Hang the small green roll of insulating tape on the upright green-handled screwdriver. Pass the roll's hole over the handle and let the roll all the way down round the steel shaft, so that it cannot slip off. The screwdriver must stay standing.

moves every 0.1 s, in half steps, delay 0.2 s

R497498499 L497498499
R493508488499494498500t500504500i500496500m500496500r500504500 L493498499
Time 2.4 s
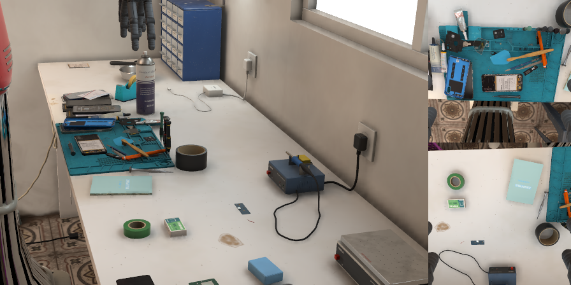C520 R459577645500600500471500596126t518426647i518574647m482574647r482426647e386516608 L444587754500600500530500405126t518574647i518426647m482426647r482574647e398542820

R484526472500486496500t500507500i500493500m500493500r500507500 L483496498
R476548454501478495500t500510500i500490500m500490500r500510500 L470496496
R471566441501470493500t500510500i500490500m500490500r500510500 L459496496
R473576440497466495500t500509500i500489500m500489500r500511500 L452498497
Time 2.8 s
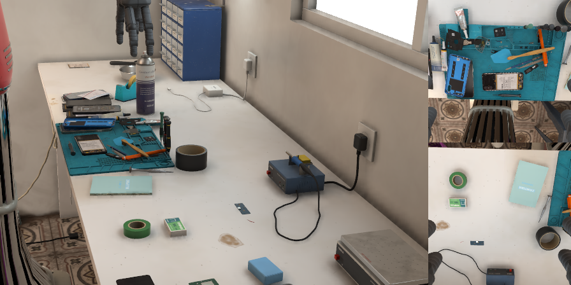C520 R456585638503600501459501591114t518435647i518565647m482565647r482435647e382523601 L440587753500600500530500405126t518574647i518426647m482426647r482574647e397542822

R478580448495464496500t500507500i500489500m500489500r500511500 L450498496
R484584452495466499500t500505500i500496500m500496500r500504500 L451498498
R489588453491466500500t500505500i500496500m500496500r500504500 L453496499
R498598455489466504500t500499500i500496500m500496500r500504500 L452498497
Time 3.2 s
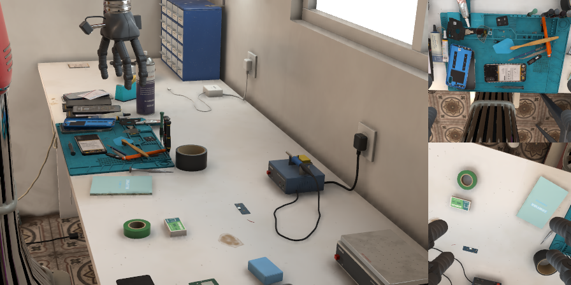C520 R452601628506600500439504579096t518443647i518555647m482555647r482445647e375537592 L430588753500600500530500405126t518574647i518426647m482426647r482574647e395541826

R506600462486468508500t500508501i500479500m500479500r500521500 L452498497
R513602467482470513500t500499500i500499500m500499500r500501500 L452498497
R520600470480472514500t500502499i500502499m500502499r500497499 L452498497
R522588474478476515500t500500499i500509499m500509499r500491499 L460498498
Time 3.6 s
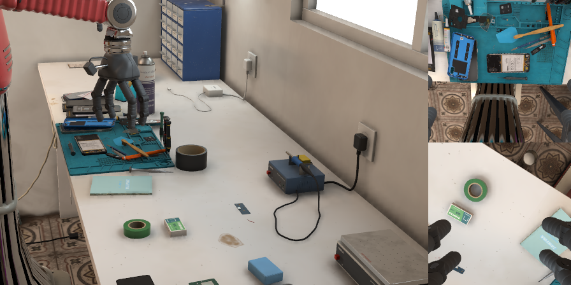C520 R453623619501600490421507561079t518448648i518543647m482543647r482457647e380545591 L420587752500600500530500405126t518574647i518426647m482426647r482574647e393540829

R521576476478480515500 L468496497
R522564474478486515500t500501500e531650510 L482496496
R522562474477488516500e533642525 L490498499
R525558474474486515500e536612535
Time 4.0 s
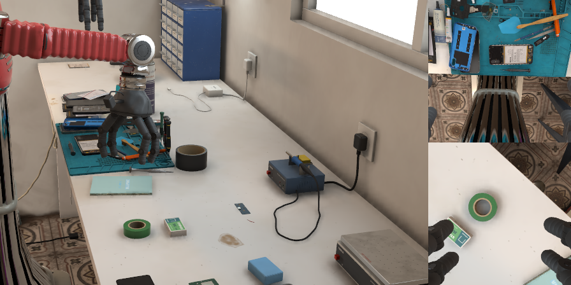C520 R458643612491596473411504546088t518448647i518552646m482552646r482448646e389573591 L413587752500600500530500405126t518574647i518426647m482426647r482574647e392539830

R521560468470486517500e536592539
R519558464470488517500
R516556463473492513500
R510548469480494509500
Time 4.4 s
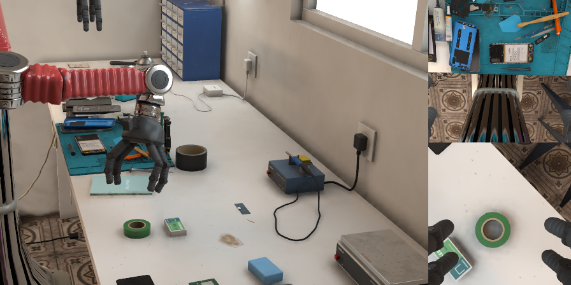C520 R462654605483588456407501537088t518448647i518552646m482552646r482448646e397594599 L413588752500600500530500405126t518574647i518426647m482426647r482574647e392540830

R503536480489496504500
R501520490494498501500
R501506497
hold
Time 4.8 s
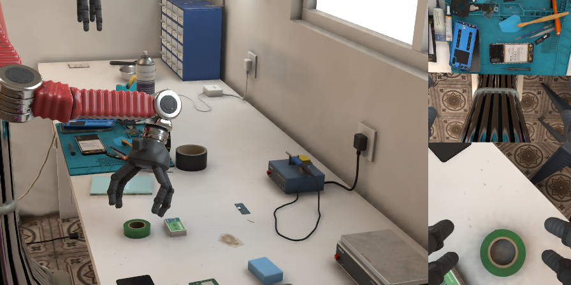C520 R463663600480582446406499534088t518448647i518552646m482552646r482448646e400600603 L413587752500600500530500405126t518574647i518426647m482426647r482574647e392539830

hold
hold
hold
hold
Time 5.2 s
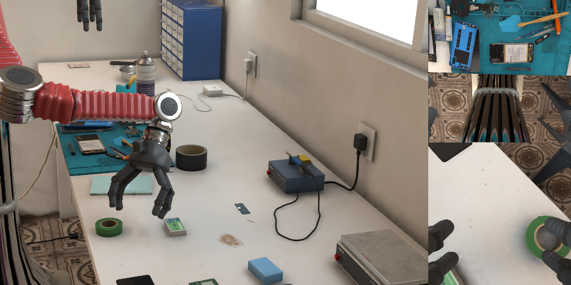C520 R464663600480582446406500534088t518448647i518552646m482552646r482448646e400600603 L413588752500600500530500405126t518574647i518426647m482426647r482574647e392539830

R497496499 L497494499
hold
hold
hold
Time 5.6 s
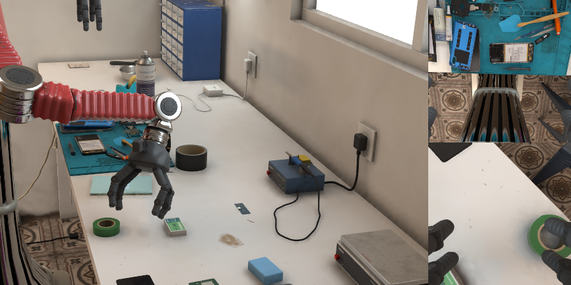C520 R463663600480582446406500534088t518448647i518552646m482552646r482448646e399600603 L413587752500600500530500405126t518574647i518426647m482426647r482574647e392539830

R483492503498500501500
R466490505495500503500
R450494505495498503500
R439500502499496503500
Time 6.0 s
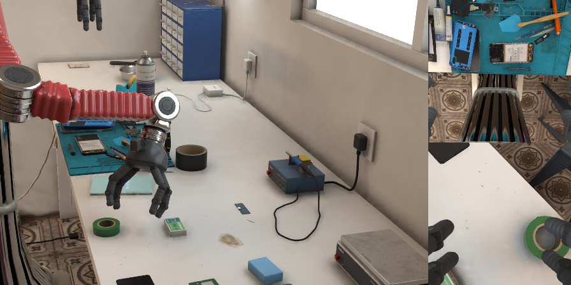C520 R460662601480581445406500534088t518448647i518552646m482552646r482448646e398598602 L413587752500600500530500405126t518574647i518426647m482426647r482574647e392539830

R441502497502494499500
R448506493505494497500
R460506495505496497500
R474502499
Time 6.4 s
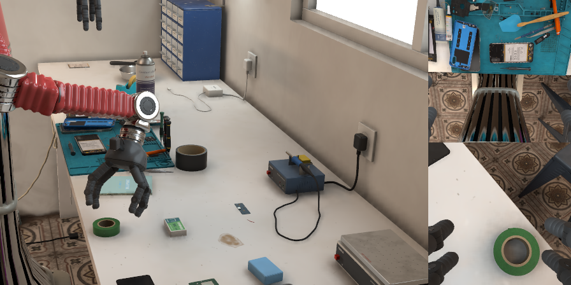C520 R447664600483581445404500530088t518448647i518552646m482552646r482448646e391589595 L413587752500600500530500405126t518574647i518426647m482426647r482574647e392539830

R488500500
hold
hold
hold
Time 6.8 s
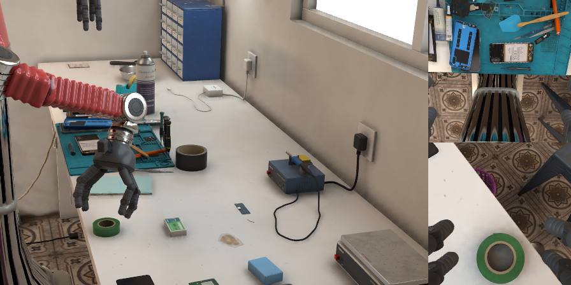C520 R445664600483582445404500529088t518448647i518552646m482552646r482448646e389585593 L413587752500600500530500405126t518574647i518426647m482426647r482574647e392539830

R498514501t500503500i500498500m500498500r500502500
R498530501t500506500i500494500m500494500r500506500
R499534498t500509500i500491500m500491500r500509500
R499530498t500510500i500489500m500489500r500511500
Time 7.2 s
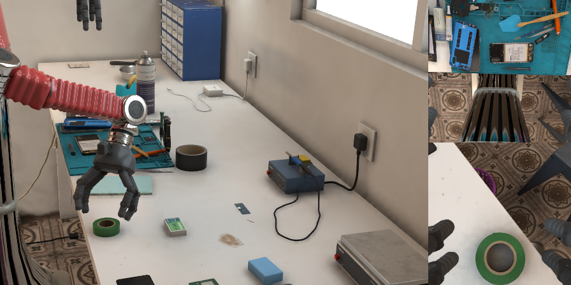C520 R444669600483582445404500529081t518452647i518549646m482549646r482451646e389587594 L413587752500600500530500405126t518574647i518426647m482426647r482574647e392539830

R498522501t500508500i500488500m500488500r500512500
R498514501t500505500i500495500m500495500r500506500
R500506500t500503500i500495500m500495500r500505500
Rt500504500i500496500m500496500r500504500
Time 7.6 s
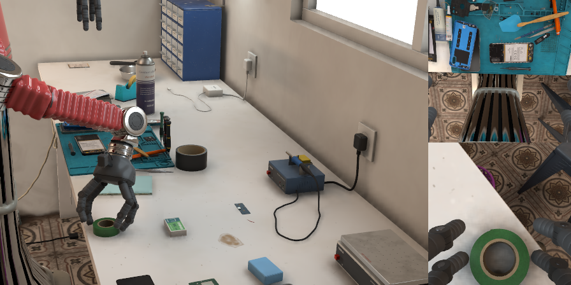C520 R444673600483582445404500529061t518461647i518538646m482538646r482462646e390591595 L413587752500600500530500405126t518574647i518426647m482426647r482574647e392539830

Rt500501500i500499500m500499500r500501500
Rt500507499i500490499m500489499r500511499
R500494500t500515497i500478495m500476495r500524495
R506484506t500522494i500468490m500466490r500534490
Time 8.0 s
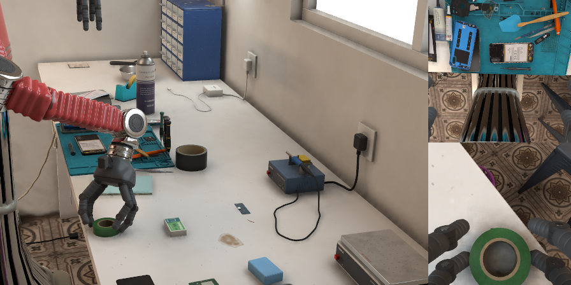C520 R445673600483582445404500529051t518466646i518532646m482536647r482464647e390592595 L413587752500600500530500405126t518574647i518426647m482426647r482574647e392539830

R512470514t500497501i500506501m500498500r500502500
R522450527
R532436537500498500500
R541426548500492500500m500497500
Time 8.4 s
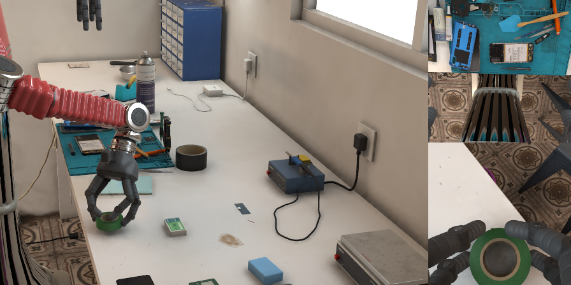C520 R449666605483582445404500529044t518469646i518529646m482536647r482464647e391592596 L413587752500600500530500405126t518574647i518426647m482426647r482574647e392539830

R543428556500486500500m500496500r500504500
R537440553500484500500e535502521
R529458543500486500500m500495499r500505499e532490516
R516478523e519492510
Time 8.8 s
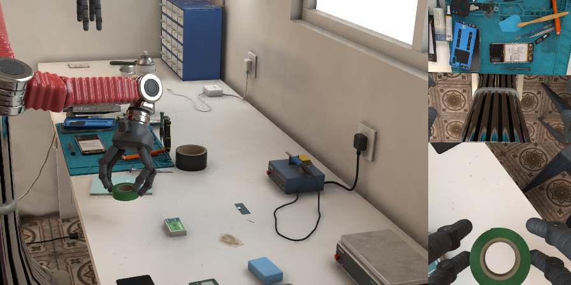C520 R457653615488582444402500521052t518466647i518534646m482537647r482464647e398594600 L413587752500600500530500405126t518574647i518426647m482426647r482574647e392539830

R502492508m500494499r500506499
hold
Rm500493499r500506499
Rr500507499
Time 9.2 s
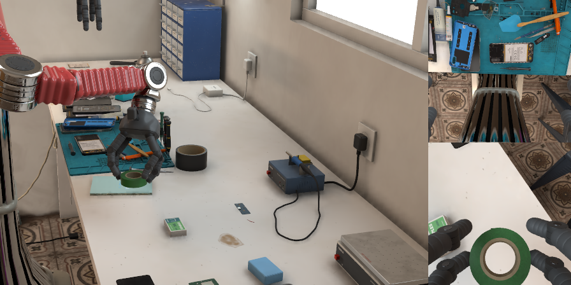C520 R459650618490582444402500518052t518466647i518534646m482536647r482464647e400593601 L413587752500600500530500405126t518574647i518426647m482426647r482574647e392539830

R502496503500498500500
R512484525500494500500m500492499e518500511
R523470549500490500500r500508499e535494521
R528466562500486500500e545482527
